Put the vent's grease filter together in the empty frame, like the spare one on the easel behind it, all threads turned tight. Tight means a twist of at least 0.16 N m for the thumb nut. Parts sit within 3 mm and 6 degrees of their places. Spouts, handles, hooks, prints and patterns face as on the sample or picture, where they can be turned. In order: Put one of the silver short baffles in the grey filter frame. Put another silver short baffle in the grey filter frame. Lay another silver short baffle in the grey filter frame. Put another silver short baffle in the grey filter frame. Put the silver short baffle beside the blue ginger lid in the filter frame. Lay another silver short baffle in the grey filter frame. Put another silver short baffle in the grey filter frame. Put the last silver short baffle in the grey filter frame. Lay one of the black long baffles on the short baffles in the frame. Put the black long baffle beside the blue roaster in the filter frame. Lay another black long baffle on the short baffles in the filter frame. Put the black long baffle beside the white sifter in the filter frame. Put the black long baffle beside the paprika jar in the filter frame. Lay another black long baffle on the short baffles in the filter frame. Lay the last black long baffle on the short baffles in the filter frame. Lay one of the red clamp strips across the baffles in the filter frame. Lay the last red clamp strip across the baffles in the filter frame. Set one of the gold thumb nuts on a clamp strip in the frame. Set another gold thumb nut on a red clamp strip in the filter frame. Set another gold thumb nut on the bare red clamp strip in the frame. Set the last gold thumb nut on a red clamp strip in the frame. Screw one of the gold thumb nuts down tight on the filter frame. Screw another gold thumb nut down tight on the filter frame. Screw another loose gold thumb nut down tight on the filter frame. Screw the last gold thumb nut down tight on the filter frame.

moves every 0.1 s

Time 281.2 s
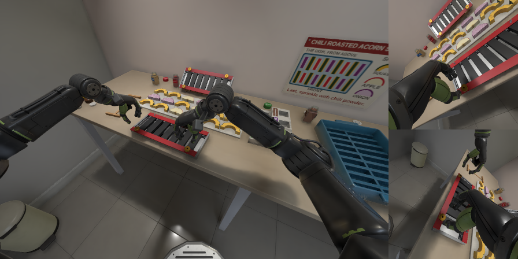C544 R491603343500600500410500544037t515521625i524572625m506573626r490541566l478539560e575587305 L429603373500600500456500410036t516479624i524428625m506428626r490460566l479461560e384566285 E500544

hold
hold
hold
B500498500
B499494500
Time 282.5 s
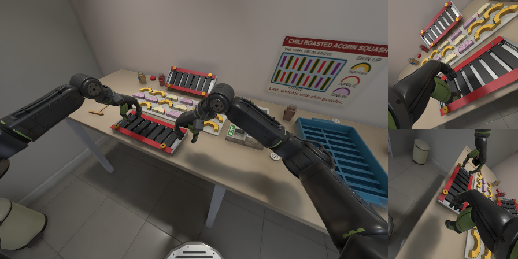C544 R491603343500600500410500545037t515521625i524572625m506573626r490541566l478539560e573587305 L430603373500600500456500410036t516479624i524428625m506428626r490460566l479461560e382566285 E500544

B492444500
B491440500
B491437500
B490434500
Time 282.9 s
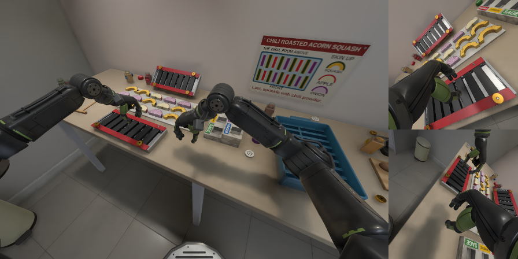C544 R491603343500600500410500545037t515521625i524572625m506573626r490541566l478539560e572587305 L430603373500600500456500410036t516479624i524428625m506428626r490460566l479461560e380566286 E500544

B490432499
B489430499
B489429500
B490429500
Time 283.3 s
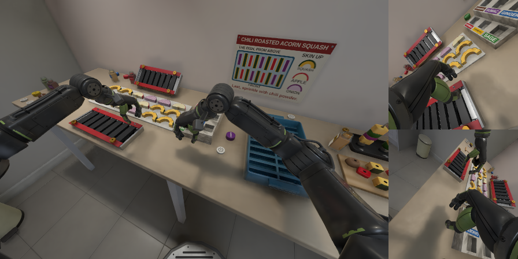C544 R491603343500600500410500545037t515521625i524572625m506573626r490541566l478539560e571587305 L429603373500600500456500410036t516479624i524428625m506428626r490460566l479461560e380566286 E500544

B490429500
B490430500
B490432500
B490433499
